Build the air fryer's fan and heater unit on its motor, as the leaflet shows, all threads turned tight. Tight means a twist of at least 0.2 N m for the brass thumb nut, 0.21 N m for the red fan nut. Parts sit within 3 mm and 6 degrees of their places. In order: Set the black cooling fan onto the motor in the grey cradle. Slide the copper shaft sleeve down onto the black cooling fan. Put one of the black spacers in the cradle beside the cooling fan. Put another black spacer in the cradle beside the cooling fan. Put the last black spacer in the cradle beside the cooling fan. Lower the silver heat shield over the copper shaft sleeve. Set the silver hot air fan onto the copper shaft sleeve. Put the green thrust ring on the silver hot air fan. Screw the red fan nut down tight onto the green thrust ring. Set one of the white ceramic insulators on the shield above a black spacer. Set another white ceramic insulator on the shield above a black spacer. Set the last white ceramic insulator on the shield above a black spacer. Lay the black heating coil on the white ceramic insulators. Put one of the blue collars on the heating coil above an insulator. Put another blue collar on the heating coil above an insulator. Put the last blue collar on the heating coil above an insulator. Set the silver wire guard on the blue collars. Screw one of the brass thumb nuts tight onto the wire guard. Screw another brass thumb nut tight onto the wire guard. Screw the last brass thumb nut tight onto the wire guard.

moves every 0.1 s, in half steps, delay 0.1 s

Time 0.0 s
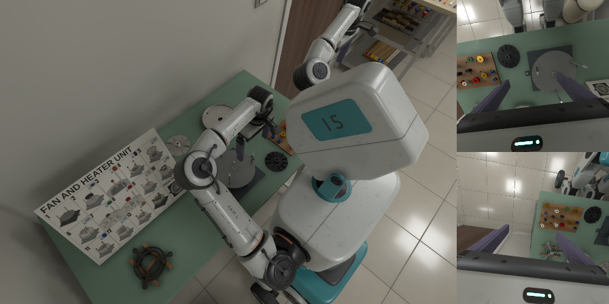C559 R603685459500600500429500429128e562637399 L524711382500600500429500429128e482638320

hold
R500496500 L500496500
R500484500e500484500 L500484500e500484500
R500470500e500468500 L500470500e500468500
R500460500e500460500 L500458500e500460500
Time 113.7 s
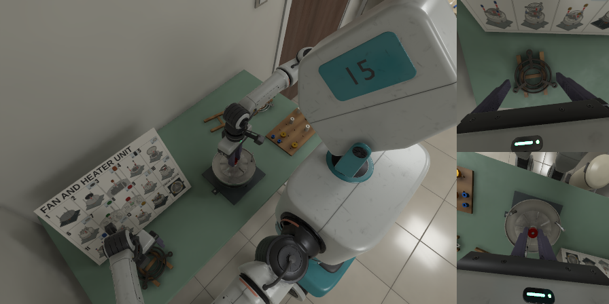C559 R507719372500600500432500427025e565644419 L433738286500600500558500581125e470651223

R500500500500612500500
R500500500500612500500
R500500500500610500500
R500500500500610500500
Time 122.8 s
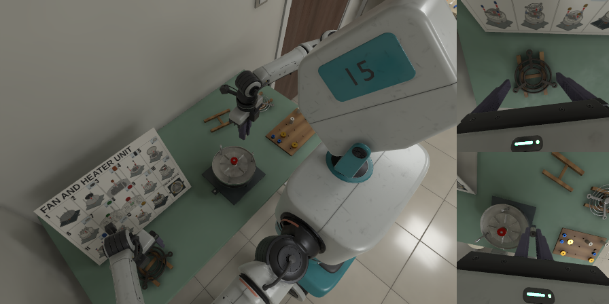C559 R511707392501600500563499577016e575634425 L433738286500600500558500581125e470651223

R418476465
R441488474
R466504487
R485516496
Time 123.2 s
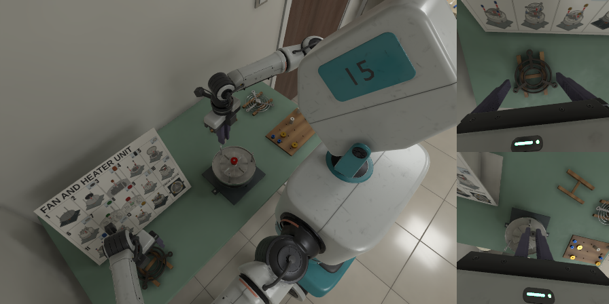C559 R496703385501600500563499577016e564633416 L433738286500600500558500581125e470651223

R496516500
R500508500
R500504500
hold
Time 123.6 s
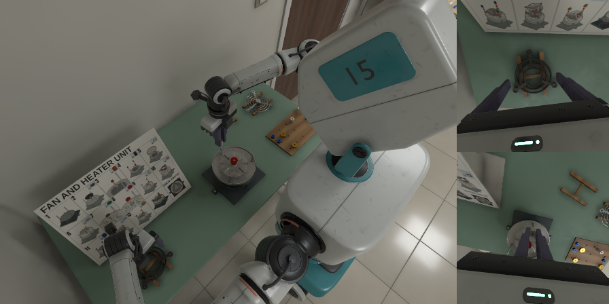C559 R494705385500600500563500577016e562635415 L433738286500600500558500581125e470651223

hold
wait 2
R500502500500502500500
R500506500
R500508500
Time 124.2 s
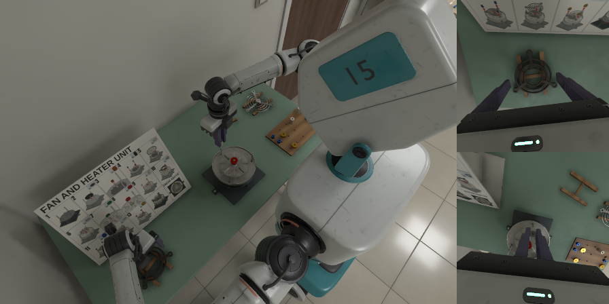C559 R494706385500600500564500577016e562635415 L433738286500600500558500581125e470651223

R500508500
R502508500
R502506500
hold
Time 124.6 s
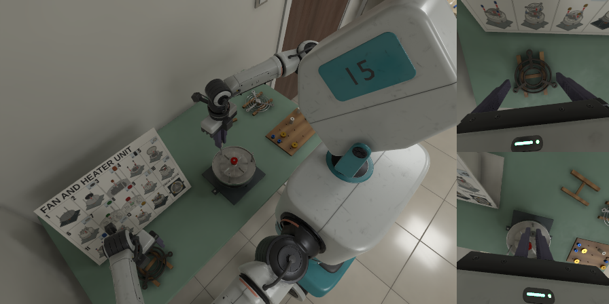C559 R494708385500600500564500577016e562636416 L433738286500600500558500581125e470651223

hold
hold
R500516500
R500534500
R500550500
